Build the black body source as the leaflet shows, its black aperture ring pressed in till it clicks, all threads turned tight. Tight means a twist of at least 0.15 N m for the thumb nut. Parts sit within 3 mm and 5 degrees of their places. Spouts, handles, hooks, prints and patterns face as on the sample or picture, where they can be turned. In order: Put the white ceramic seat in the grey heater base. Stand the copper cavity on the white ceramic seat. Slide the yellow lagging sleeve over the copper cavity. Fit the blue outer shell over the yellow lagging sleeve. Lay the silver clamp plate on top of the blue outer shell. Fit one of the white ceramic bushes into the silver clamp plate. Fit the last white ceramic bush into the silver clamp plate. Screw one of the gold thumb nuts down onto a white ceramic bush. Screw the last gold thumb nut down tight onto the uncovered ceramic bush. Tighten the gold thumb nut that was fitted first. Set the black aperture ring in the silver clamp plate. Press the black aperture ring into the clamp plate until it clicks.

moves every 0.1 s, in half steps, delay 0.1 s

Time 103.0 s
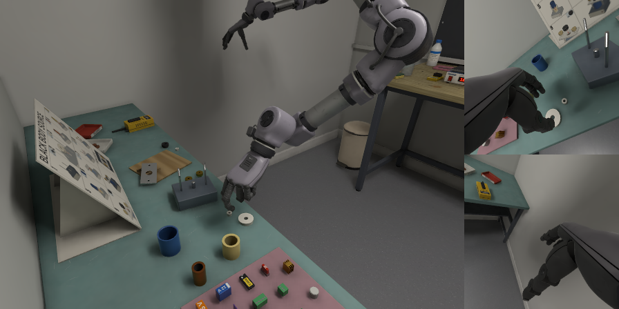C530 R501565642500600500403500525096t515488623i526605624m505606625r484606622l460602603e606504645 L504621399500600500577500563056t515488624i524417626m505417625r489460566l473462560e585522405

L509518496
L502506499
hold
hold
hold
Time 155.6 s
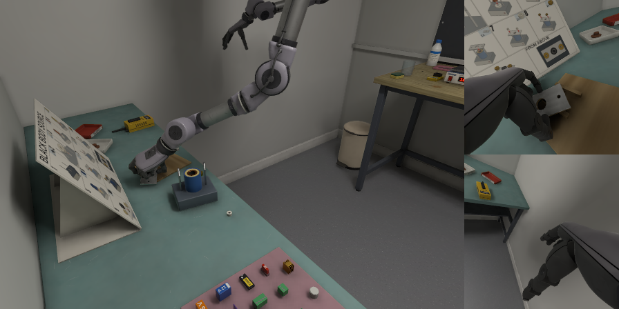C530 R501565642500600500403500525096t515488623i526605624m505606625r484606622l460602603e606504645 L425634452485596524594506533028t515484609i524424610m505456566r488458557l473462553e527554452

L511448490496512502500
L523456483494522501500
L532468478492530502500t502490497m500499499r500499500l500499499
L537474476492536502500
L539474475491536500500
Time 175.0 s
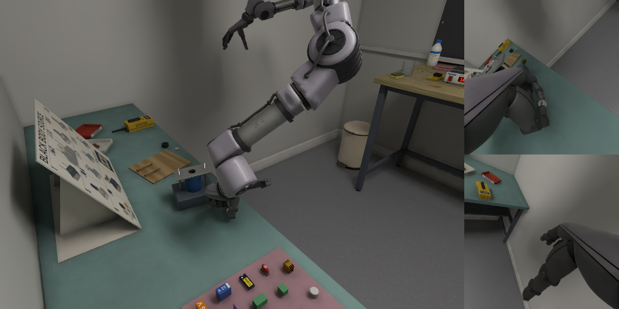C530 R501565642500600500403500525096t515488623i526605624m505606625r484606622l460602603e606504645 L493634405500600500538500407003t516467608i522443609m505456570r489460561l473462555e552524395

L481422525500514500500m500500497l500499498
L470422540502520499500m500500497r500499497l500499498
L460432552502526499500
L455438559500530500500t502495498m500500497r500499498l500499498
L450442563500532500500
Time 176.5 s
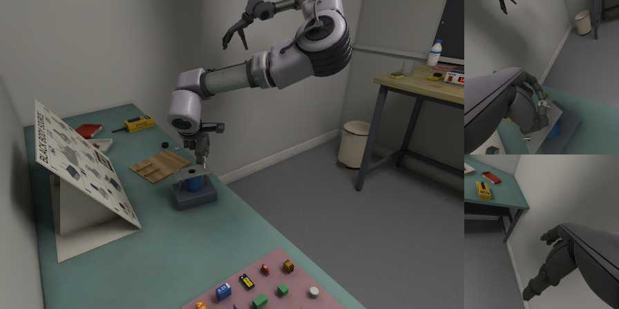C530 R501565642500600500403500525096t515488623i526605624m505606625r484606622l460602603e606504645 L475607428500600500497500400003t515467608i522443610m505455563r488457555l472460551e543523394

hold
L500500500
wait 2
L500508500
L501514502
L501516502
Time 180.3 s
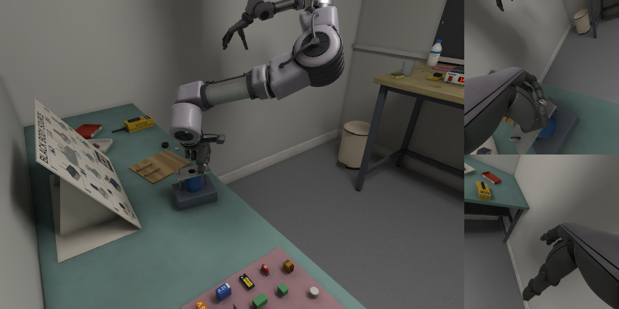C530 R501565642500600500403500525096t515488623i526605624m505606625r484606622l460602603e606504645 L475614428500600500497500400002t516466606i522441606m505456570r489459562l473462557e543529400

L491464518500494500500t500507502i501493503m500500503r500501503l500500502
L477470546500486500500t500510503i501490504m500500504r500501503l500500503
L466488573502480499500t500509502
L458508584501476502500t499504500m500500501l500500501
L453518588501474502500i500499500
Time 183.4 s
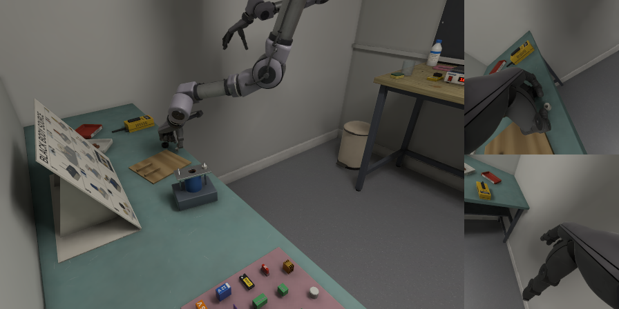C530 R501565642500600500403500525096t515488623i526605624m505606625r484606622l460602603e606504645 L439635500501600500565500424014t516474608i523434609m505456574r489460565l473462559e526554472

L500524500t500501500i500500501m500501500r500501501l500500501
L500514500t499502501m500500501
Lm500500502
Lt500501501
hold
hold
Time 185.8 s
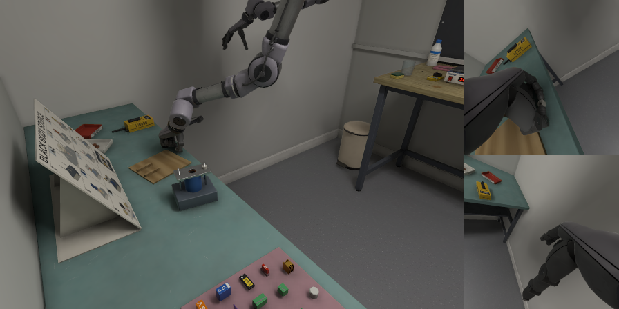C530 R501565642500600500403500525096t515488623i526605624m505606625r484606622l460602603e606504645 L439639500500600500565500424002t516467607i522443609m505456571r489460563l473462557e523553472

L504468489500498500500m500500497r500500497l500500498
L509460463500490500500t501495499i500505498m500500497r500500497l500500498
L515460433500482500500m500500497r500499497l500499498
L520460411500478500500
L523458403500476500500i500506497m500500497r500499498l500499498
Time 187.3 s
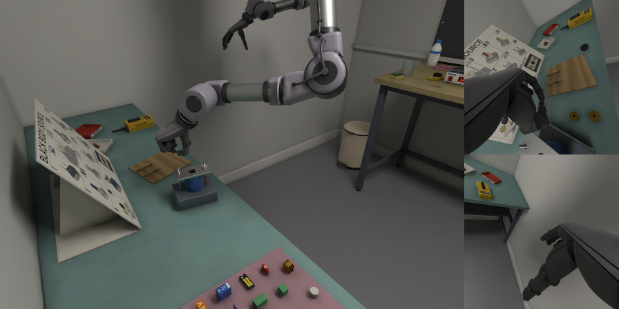C530 R501565642500600500403500525096t515488623i526605624m505606625r484606622l460602603e606504645 L454607435500600500596500473003t515467608i522443610m505455563r488458557l472460551e555541414

L521474413500478500500
L516488431500482500500
L508508461500488500500
L504522485
L502520499
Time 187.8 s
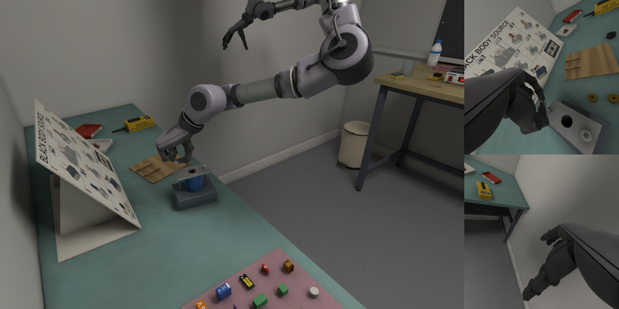C530 R501565642500600500403500525096t515488623i526605624m505606625r484606622l460602603e606504645 L457606420500600501599500486003t515467608i522443610m505455563r488458557l472460551e557531402

L500508500
L499502498
hold
hold
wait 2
L501502502499500503500
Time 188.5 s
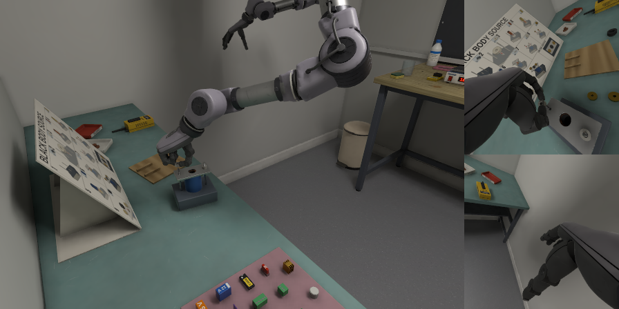C530 R501565642500600500403500525096t515488623i526605624m505606625r484606622l460602603e606504645 L457607420500600500599500486003t515467608i522443610m505455563r488458557l472460551e557532403

L503506501501500506500
L504510500501500506500
L504510500500500504500
L501510502
L500510500501500502500
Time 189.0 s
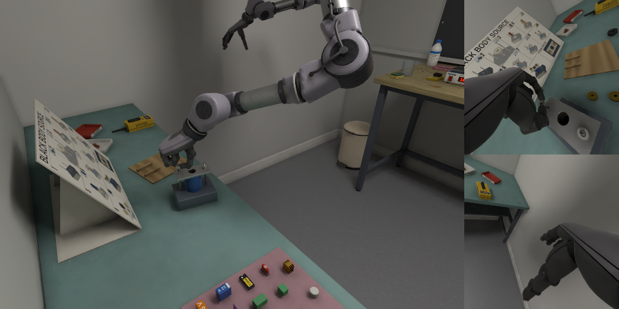C530 R501565642500600500403500525096t515488623i526605624m505606625r484606622l460602603e606504645 L458609420496600500599504486003t515467608i522443610m505455563r488458557l472460551e559533405

hold
hold
hold
L501510502
L501520502
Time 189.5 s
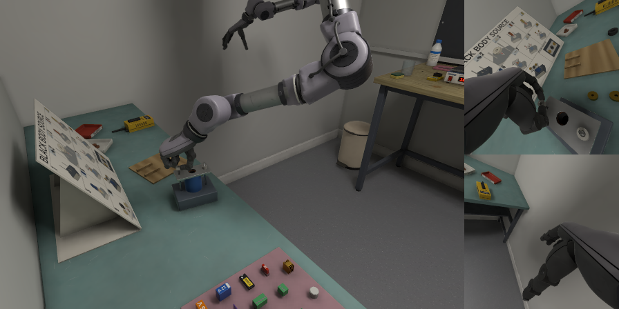C530 R501565642500600500403500525096t515488623i526605624m505606625r484606622l460602603e606504645 L458611420495600501599505486003t515467608i522443610m505455563r488458557l472460551e559534406

L501522502
L500518500
L502510499
hold
hold
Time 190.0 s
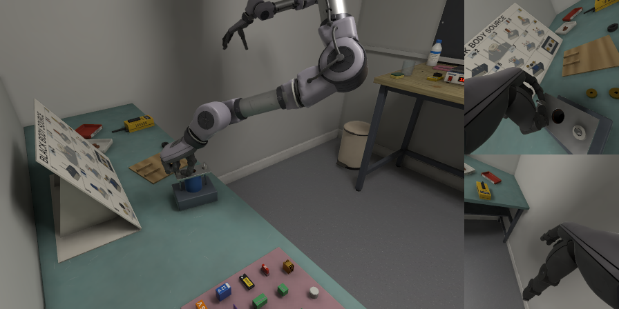C530 R501565642500600500403500525096t515488623i526605624m505606625r484606622l460602603e606504645 L458614420495600501599505486002t515467608i522443610m505455563r488458557l472460551e559537408

Lt501498499i500503498
Lt500501500i500501500
Li500499500
Lt500501500
Lt500501500i500499500
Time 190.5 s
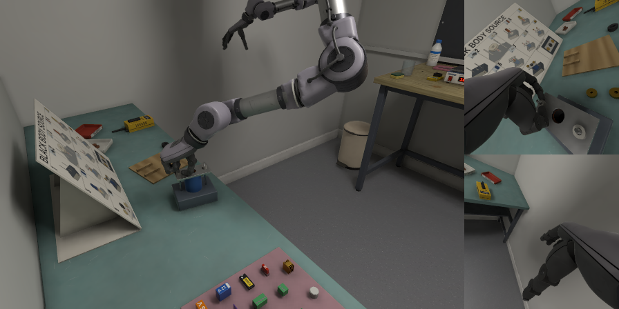C530 R501565642500600500403500525096t515488623i526605624m505606625r484606622l460602603e606504645 L458614420495600501599505486004t515468608i522442610m505455563r488458557l472460551e559537408

Lt500502500i500499500
Lt500506501i500495500m500500501
Lt501507501i501492499m500501505r500501504l500501504
Lt501507500i501494499m500501506r500502506
Li500498500m500500506r500502506l500501505
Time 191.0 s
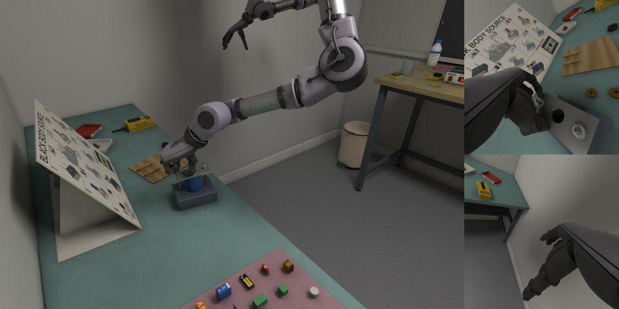C530 R501565642500600500403500525096t515488623i526605624m505606625r484606622l460602603e606504645 L458614420495600501599505486012t515473608i523435609m505456566r488459559l473461554e559537408

Lm500500506r500501505l500501504
Lm500500505l500501504
Lr500500502
Lt500500501m500500502
Lt500499501r500500501
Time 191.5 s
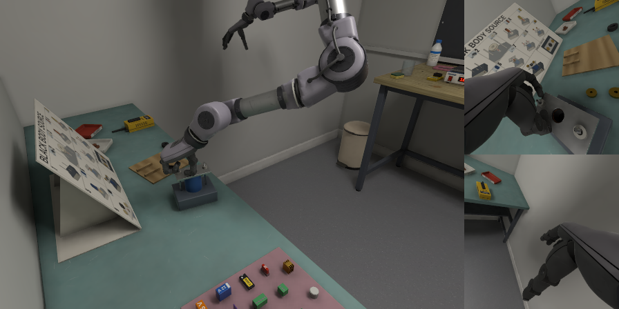C530 R501565642500600500403500525096t515488623i526605624m505606625r484606622l460602603e606504645 L458614420495600501599505486016t516476608i523435610m505456574r489460565l473462559e559537408

hold
L500490500t499504501i500496500
L500470500
L499446503t499502500
L500426504t500498500
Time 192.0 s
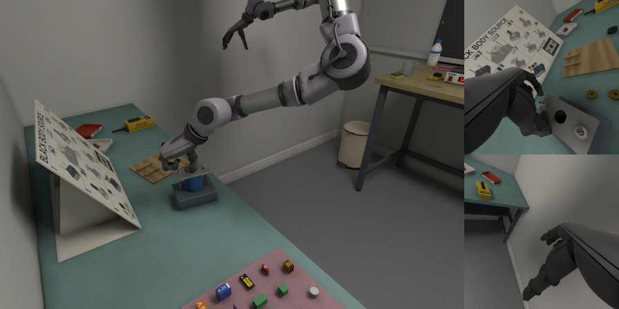C530 R501565642500600500403500525096t515488623i526605624m505606625r484606622l460602603e606504645 L458608420495600501599505486020t515479609i523431610m505456574r489460566l473462559e560533404

L506432522
L514460549
L517486560
L513494551
L506496526
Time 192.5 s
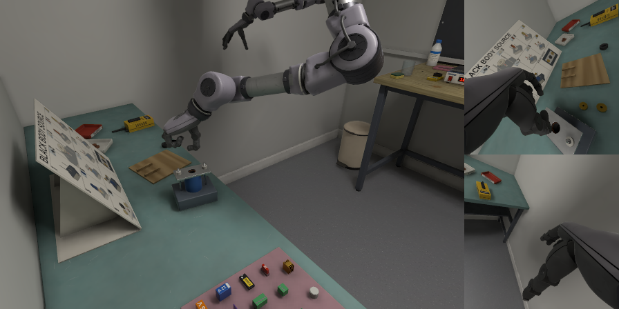C530 R501565642500600500403500525096t515488623i526605624m505606625r484606622l460602603e606504645 L461598431495600501599505487018t515477609i523431610m505456574r489460566l473462559e563532404

hold
L501502502
hold
hold
Li500499502
Lt500505507i501491510m500499511
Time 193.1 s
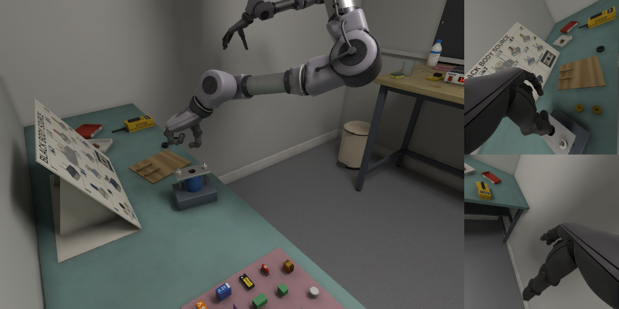C530 R501565642500600500403500525096t515488623i526605624m505606625r484606622l460602603e606504645 L461598432495600501599505486018t515477609i523431610m505456574r489460566l473462559e564533405

Lt500518514i502478515m500486535
Lt500528513i502472511m500463546
Lt500528506i502478504m500443536
Lm500454515
Li501495499m500473502
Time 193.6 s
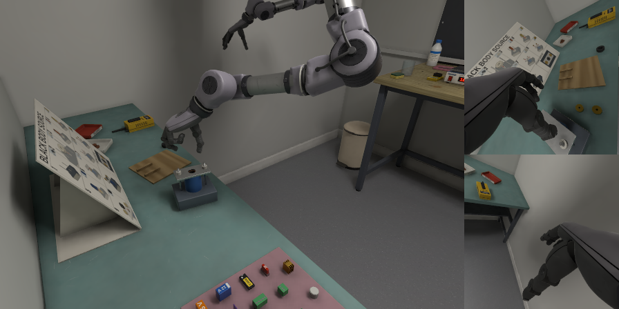C530 R501565642500600500403500525096t515488623i526605624m505606625r484606622l460602603e606504645 L461598432495600501599505486079t515504624i525400626m505421624r489460566l473462559e564533405

Lt500503499m500490499
hold
Lt500501500
hold
hold
L503510512t500491502i500503501m500503500
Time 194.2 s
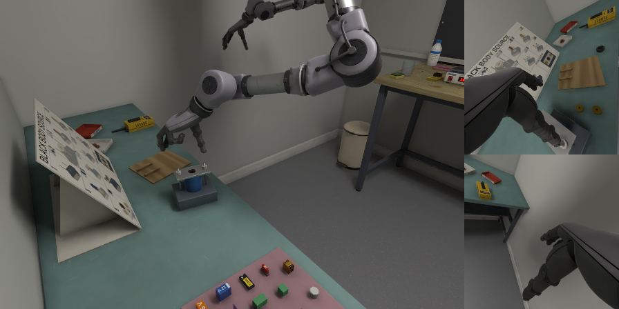C530 R501565642500600500403500525096t515488623i526605624m505606625r484606622l460602603e606504645 L461598432495600501599505486096t515512623i526395625m505394626r489460566l473462559e564533405

L506524526499500498500t500488502i499507501m500507500
L510544546t500488501i499510501m500510500
L514558558500500496500t500490500i499510500m500510500
L518570567t500491500i499509500m500510500
L516568568498500496500t500490500i499509500m500511500
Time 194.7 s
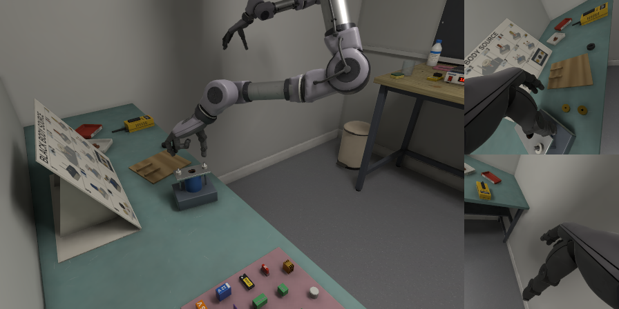C530 R501565642500600500403500525096t515488623i526605624m505606625r484606622l460602603e606504645 L464611444498600501599502486072t515495625i525409626m505407625r489460566l473462559e568546426

L516562559498500496500t500490500i499510500m500511500
L513552551501500497500t500490500i499509500m500511500
L508540532t500491500i499510500m500511500
L504528514t500497500i499506500m500503500
L501516502t500494499i500504499m500504499r500500499l500500499
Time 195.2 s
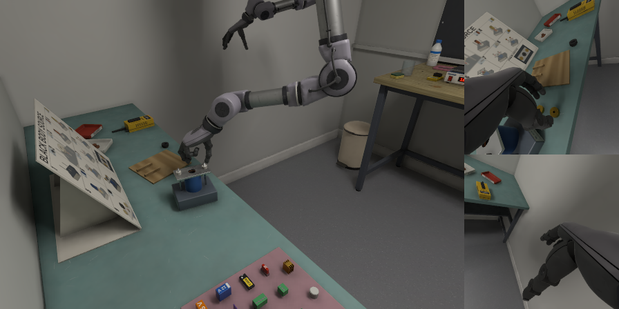C530 R501565642500600500403500525096t515488623i526605624m505606625r484606622l460602603e606504645 L468623455500600500599500486044t515482625i523423626m505423626r489460566l473462559e569552442

Lt500501500i500503500m500502500r500499500l500501500
Lt500498500i500503500m500505500l500500501
Lt500492498i500505499m500504499r500500499l500500499
L500500500t500499500i500501500m500501500r500501500l500499500
Lt500501500m500500501
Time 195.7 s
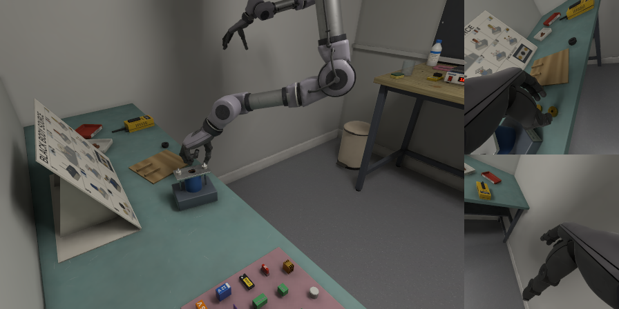C530 R501565642500600500403500525096t515488623i526605624m505606625r484606622l460602603e606504645 L468624455500600500599500486033t515476624i523429625m505428625r489460565l473462559e569552443

Lm500500501r500500501l500500501
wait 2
L500516500
L500532500
L500542500
L500542500
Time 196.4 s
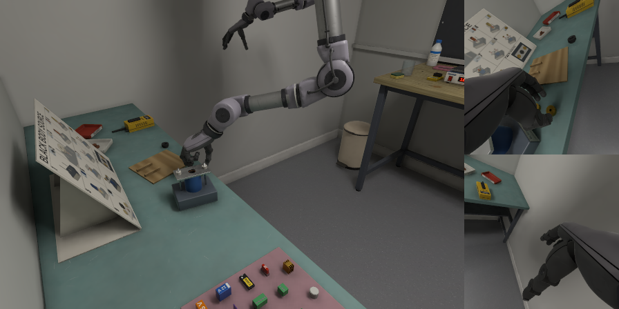C530 R501565642500600500403500525096t515488623i526605624m505606625r484606622l460602603e606504645 L468627455500600500599500486036t515479624i523427626m505428626r489460566l473462560e568553444

L500534500
L500524500
L500514500
hold
L500500500
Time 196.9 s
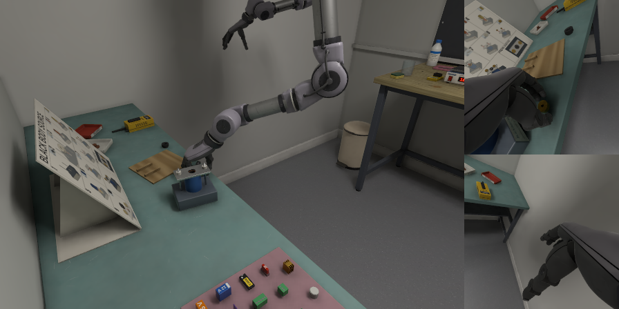C530 R501565642500600500403500525096t515488623i526605624m505606625r484606622l460602603e606504645 L467635455500600500599500486036t515479624i523427626m505428626r489460566l473462560e565554447

L502500499499500498500
hold
L500500500
Lt500498500i500503500m500502500
Lt500495500i499506500m500506500
Li499506500
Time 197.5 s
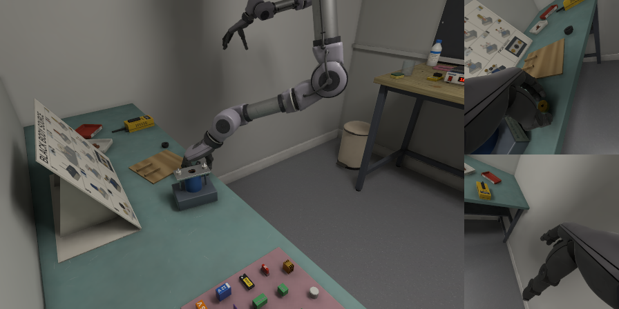C530 R501565642500600500403500525096t515488623i526605624m505606625r484606622l460602603e606504645 L468635455500600500599500486035t515479624i523428626m505428626r489460566l473462560e565554447

Lt500496500i499507499m500506499
Lt500496500i499507499m500506499
Lt500496500m500505500
Lt500496500i500504500m500504500
Lt500501500i500504500m500499500
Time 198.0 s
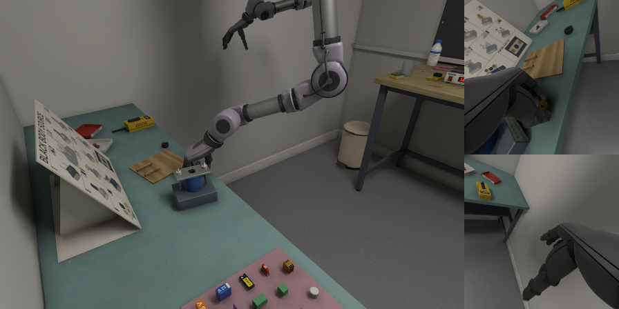C530 R501565642500600500403500525096t515488623i526605624m505606625r484606622l460602603e606504645 L468635455500600500599500486019t515472625i522438625m505438626r489460566l473462560e565554447

Lt500496499i500501500m500502499
Lt501489497i500503499m500505498r500500498l500500498
L500498500t501486496i500503498m500506498r500500497
L500484500t501488497i500504498r500500497l500500497
L500464500t501488497i500505498m500507497r500500497
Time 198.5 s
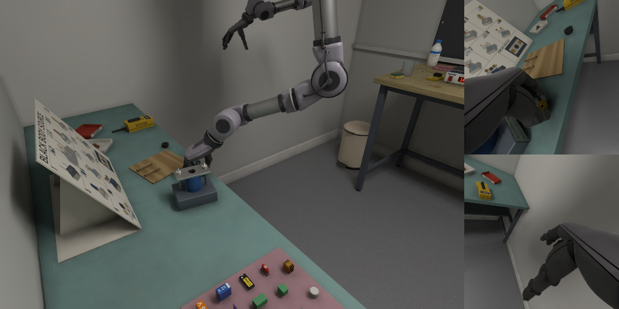C530 R501565642500600500403500525096t515488623i526605624m505606625r484606622l460602603e606504645 L468634455500600500599500486016t515470624i522439625m505438625r489460563l473462558e565554446

L502442495m500508497r500500497l500500498
L503428488r500500497l500500498
L507422472500498500500i500506499r500500497l500500498
L512422459t501486496r500499497l500500498
L519430442500498500500t501484495i499507498m500509496r500499497l500499498
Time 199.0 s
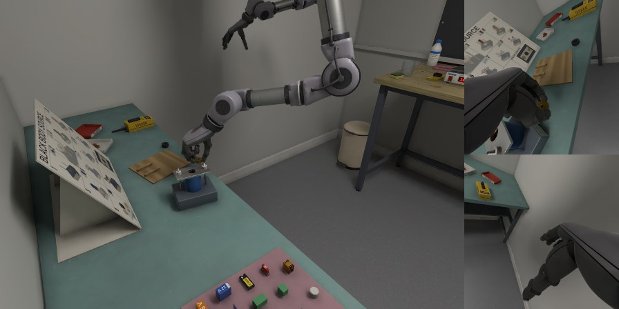C530 R501565642500600500403500525096t515488623i526605624m505606625r484606622l460602603e606504645 L469616450500600500599500487016t515470624i522440625m505438625r489460559l473462554e571549435

L521438433500496500500l500499498
L523440427500496500500r500499499l500499498
L522444428500496500500r500499499
L519462441
L514482454500498500500r500499499l500499499
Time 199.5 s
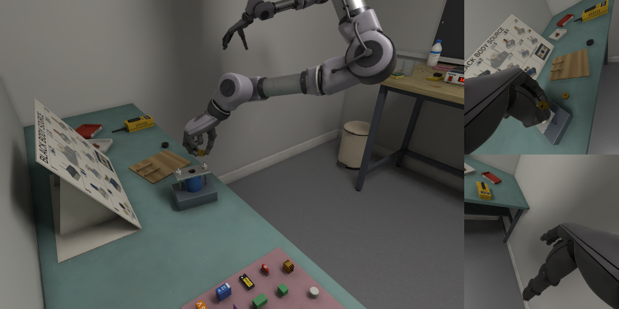C530 R501566642500600500403500525096t515488623i526605624m505606625r484606622l460602603e606504645 L475601432500600500600500490015t515470624i522440625m505438625r488458556l473461552e573529404

L510504473
L504518489
L501516502
hold
hold
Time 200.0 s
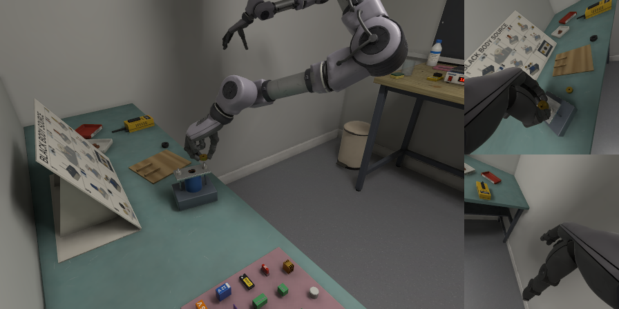C530 R501565642500600500403500525096t515488623i526605624m505606625r484606622l460602603e606504645 L476603428500600500600500491015t515470624i522440625m505438625r488457556l472460551e573526402

hold
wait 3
L499508503
L499514503
L502516504
L500512500
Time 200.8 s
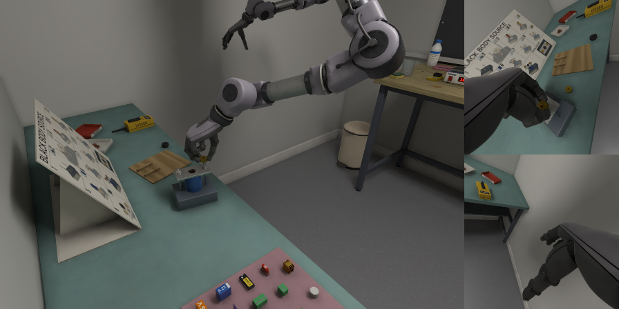C530 R501565642500600500403500525096t515488623i526605624m505606625r484606622l460602603e606504645 L476605429500600500600500491015t515470624i522440625m505438625r488457556l472460551e573529404

hold
hold
hold
L500502500
L500506500
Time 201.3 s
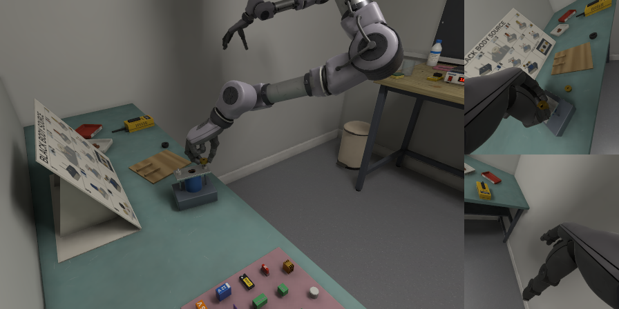C530 R501565642500600500403500525096t515488623i526605624m505606625r484606622l460602603e606504645 L476606429500600500600500491015t515470624i522440625m505438625r488457556l472460551e574529405

L501508502
L501508502500506500500
L501504502500538500500
L503502501502572499500
L502500499502586499500
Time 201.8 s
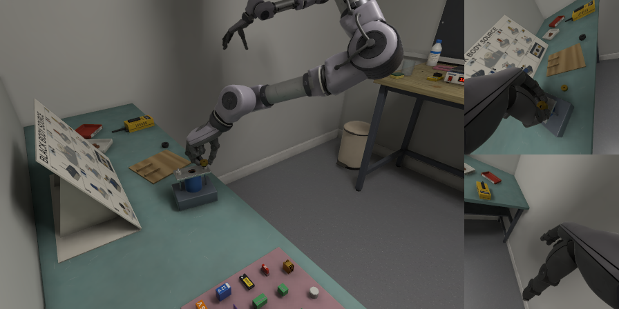C530 R501565642500600500403500525096t515488623i526605624m505606625r484606622l460602603e606504645 L476608429500600500594500465014t515470624i521442624m505438625r488457556l472460551e569525400

L501500497500586500500
L501502497500584500500
L501502497499582498500
L501500497499588498500
L501500497502594499500t499485496m500509497
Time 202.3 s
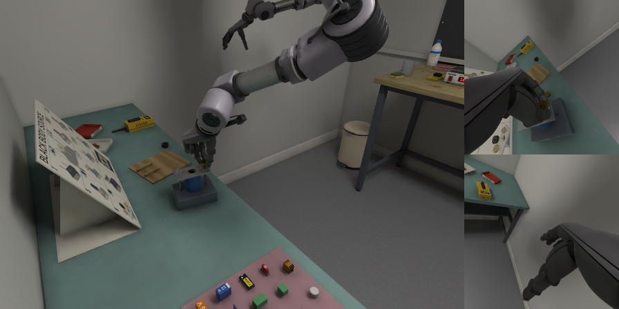C530 R501565642500600500403500525096t515488623i526605624m505606625r484606622l460602603e606504645 L477608428500600499542499409015t516470624i521442624m505439625r488457556l472460551e550515389

L501500497502598499500
L499500498501604497500
L498500496499606498500
L496500497499604498500
L496502497499600498500
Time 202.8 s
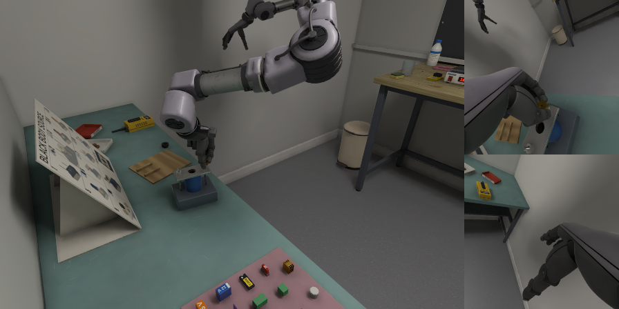C530 R501566642500600500403500525096t515488623i526605624m505606625r484606622l460602603e606504645 L477608427499600501452500412015t516470624i521441624m505439625r488457556l472460551e538531402

L497500499498564496500
L496500502498528496500
hold
hold
Lt499488497i500504499m500508497
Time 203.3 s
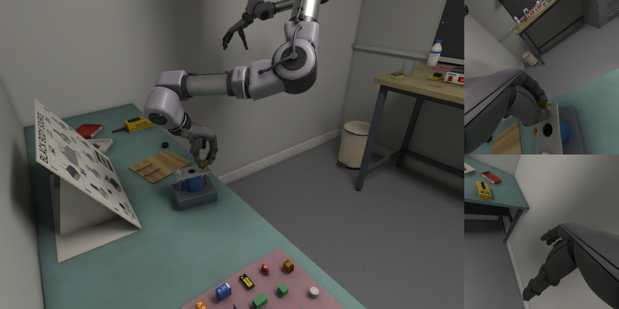C530 R501566642500600500403500525096t515488623i526605624m505606625r484606622l460602603e606504645 L477607427500600501429501430016t516470624i522440625m505438626r488457556l472460551e533537410

Lt499495499i500501500m500503499
Lt500501500i500499500m500499500
hold
L499502503t500501500
Li500499500m500499500
Lt500502500i500498500m500497500
Lt499506500i501492500m500493500r500501502l500501502
Lt499507500i501490500r500502506l500501504
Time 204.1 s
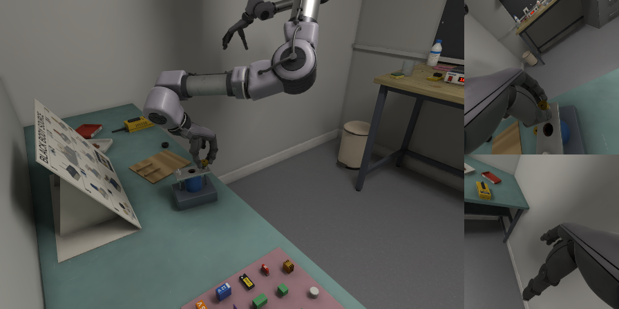C530 R501565642500600500403500525096t515488623i526605624m505606625r484606622l460602603e606504645 L477608428500600501429501430022t516473625i522438625m505435625r488457556l472460551e533538411

Lt499504500i501493500m500496500r500502508l501502505
Lt499500500i500498500l500501505
Lr500500504l500501504
L501500502l500500503
L494500516t500499500r500500502
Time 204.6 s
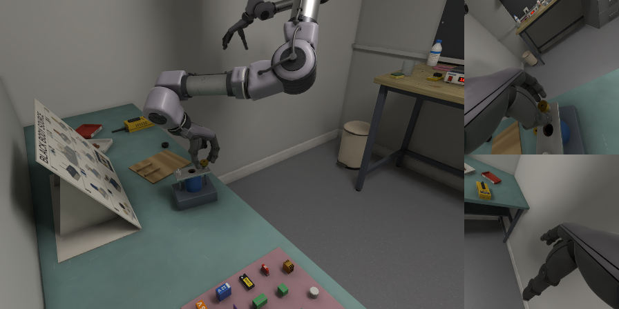C530 R501565642500600500403500525096t515488623i526605624m505606625r484606622l460602603e606504645 L477608428500600500429501430033t515478625i523430625m505430625r489460564l473462558e533538411

L488502530
L489502527
hold
L500500500
hold
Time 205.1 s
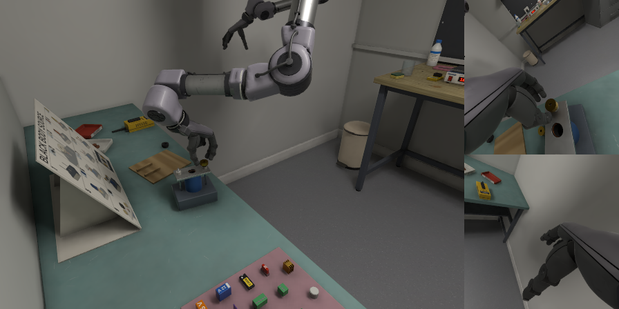C530 R501565642500600500403500525096t515488623i526605624m505606625r484606622l460602603e606504645 L475608432501600500429500430032t515477625i523430625m505430625r489460566l473462559e532540415

hold
hold
L504500500
L508498503
L514498516
L519500526
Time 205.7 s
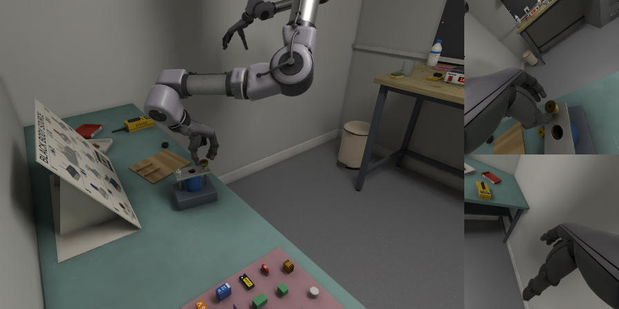C530 R501565642500600500403500525096t515488623i526605624m505606625r484606622l460602603e606504645 L476608433500600500429500430034t514479625i523430625m505430625r489460566l473462559e533540414

L532502525
L540500510
L534498484t502498500
L525500464
L502502457t502502500
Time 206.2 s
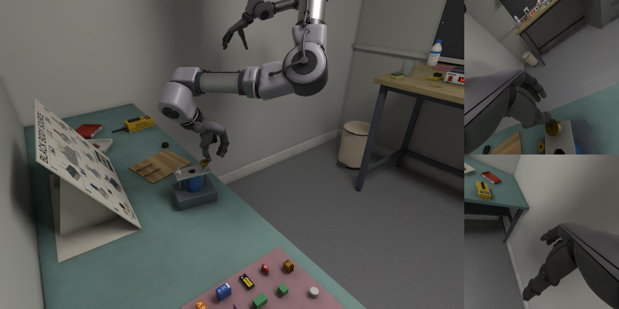C530 R501565642500600500403500525096t515488623i526605624m505606625r484606622l460602603e606504645 L484608435500600500429501430029t514473624i523430625m505430625r489460566l473462559e540539411

L481502460
L466500479t500505500
L460498494t499506501
L465498514t498505501
L472500531t496503500
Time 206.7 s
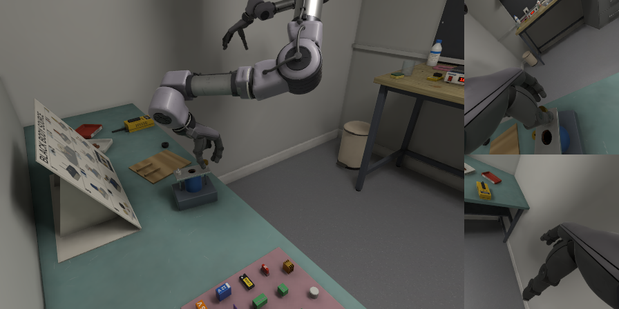C530 R501566642500600500403500525096t515488623i526605624m505606625r484606622l460602603e606504645 L478608429501600500429501429035t518480625i523430625m505430625r489460566l473462559e534538411

L494502538
L513502538t498498499
L531500523t499497500
L539500508t501496500
L537500485t502495500
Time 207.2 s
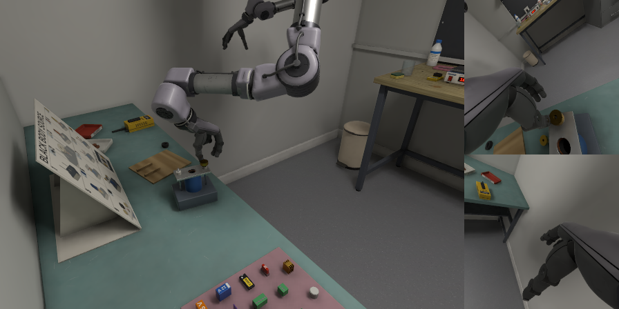C530 R501565642500600500403500525096t515488623i526605624m505606625r484606622l460602603e606504645 L480608437500600500429500430036t512480624i523430625m505430625r489460566l473462559e536541414

L526500466t504496500
L502500457
L481502460t503503501
L465500477t502505501
L458500491t499507501
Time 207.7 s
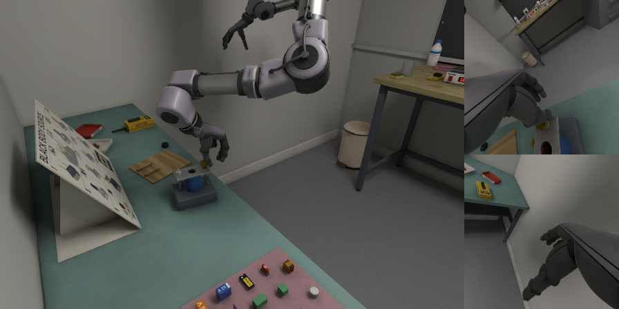C530 R501566642500600500403500525096t515488623i526605624m505606625r484606622l460602603e606504645 L482608428501600500429501429028t518472624i523430625m505430625r489460566l473462559e537537408

L462500513t498506501
L470500530t496504500
L481500525t496501500
L489500510t497498499
Lt499498500
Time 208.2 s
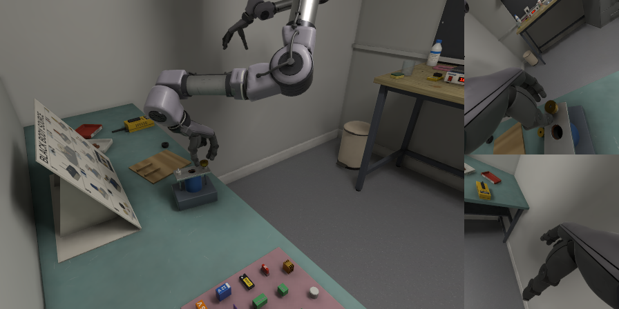C530 R501565642500600500403500525096t515488623i526605624m505606625r484606622l460602603e606504645 L476608432501600500429501430035t515480625i523430625m505430625r489460566l473462559e532540414

L497498499t500497500
hold
hold
hold
L504500500
L508500503
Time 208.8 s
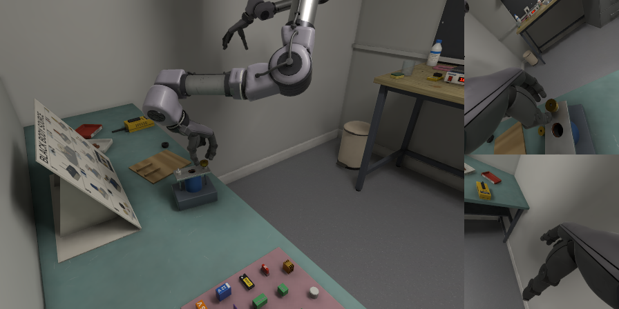C530 R501565642500600500403500525096t515488623i526605624m505606625r484606622l460602603e606504645 L475608432501600500429501430032t515477625i523430625m505430625r489460566l473462559e532540415

L513500514
L519500526
L532502525t501498499
L540502510
L537500485
